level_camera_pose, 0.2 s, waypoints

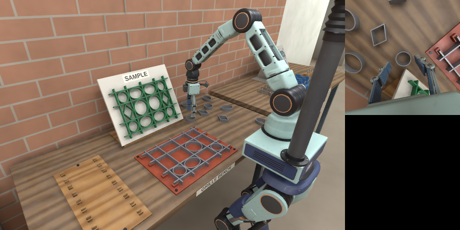R 112 585 1137, 0 100 1, 21 1 -98, 80. Base. Camera 650, 0 48 88, 100 0 0
R528646534500600501521501402080 B500500500

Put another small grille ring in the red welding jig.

R528651534500600501520501402080
